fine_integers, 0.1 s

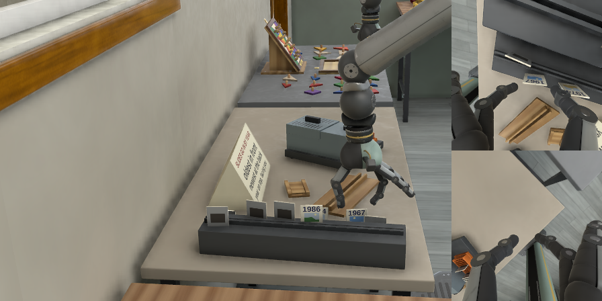R 350 -411 192, 0 0 -100, -72 -70 0, 27, tips 0 -23 145, 23 99 132, 0 21 147, -23 103 129. L 389 522 83, -7 -1 -100, 98 16 -7, 56, tips 0 51 145, 23 -103 128, 0 -23 147, -23 -103 128. Base. Camera 428 1895 702, 19 -92 -34, -98 -18 -6
34968,-41073,19237,-28943,12183,-44,2665,0,-2291,14467,2303,9917,13224,0,2144,14676,-2303,10266,12893,38873,52197,8331,-20038,-23616,840,5630,0,5130,14504,2303,-10338,12796,0,-2270,14658,-2303,-10347,12797,0,0,0

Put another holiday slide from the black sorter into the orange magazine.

34994,-41056,19234,-28936,12180,-49,2708,0,-2303,14463,2303,10179,12978,0,2128,14680,-2303,10272,12886,38929,52127,6749,-20236,-23432,847,5611,0,5168,14483,2303,-10388,12795,0,-2260,14664,-2303,-10351,12791,-8,-6,-2
